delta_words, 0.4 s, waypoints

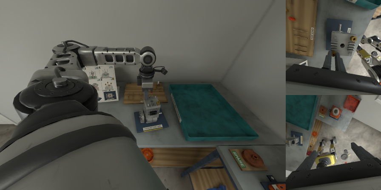R 370 9 -65, 0 100 0, 60 0 -80, 110. L 17 346 380, -1 100 0, 5 0 -100, 12. Base. Head 53 42. Camera 550, 0 67 74, 100 0 0

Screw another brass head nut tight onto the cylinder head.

R right 1 L right 2 near 2 cw 54 close 12 B500500500
